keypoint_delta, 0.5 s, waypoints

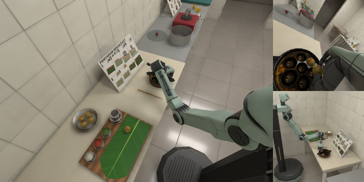R 198 880 787, 3 100 3, 77 -4 63, 19, tips 22 29 128, 23 80 131, 8 54 78, -13 50 69. Base. Camera 950, -3 80 60, 100 4 0

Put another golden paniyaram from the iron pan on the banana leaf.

R386478322522501520481495536t500501500i501496498m500500500r500500500
